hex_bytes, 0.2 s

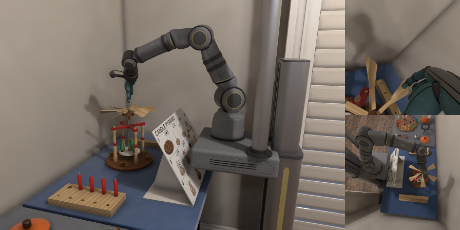R -206 227 1198, -3 100 1, -9 -1 100, 43, tips 13 2 104, 13 78 105, 5 37 62. Base. Camera 537, 0 25 97, 100 0 0

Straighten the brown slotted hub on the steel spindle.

82C7528D282A7B76726CD800800800800800800800800800800800800
